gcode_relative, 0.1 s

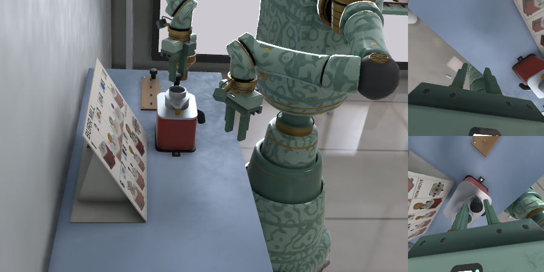R 415 -35 968, 0 0 -100, -82 -58 0, 35. L 376 318 985, 0 0 -100, 31 -95 0, 37. Base. Camera 878 1327 1677, -32 -78 -54, -94 33 8

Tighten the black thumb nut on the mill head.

T1 G91 G1 X-0.1 Y-0.1 Z0.4 A0.0 B0.0 C12.9 S34.5
